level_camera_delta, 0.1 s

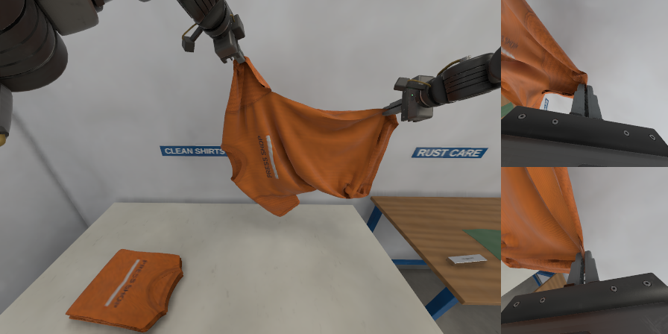R 453 131 595, -6 50 86, 6 -86 51, 4. L -31 -20 605, 33 47 82, -16 -83 53, 3. Base. Head 2 30. Camera 854, 0 50 86, 100 0 0

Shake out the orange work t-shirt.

R500500499500500500502 L500499499500500500501 B500500500 E500500
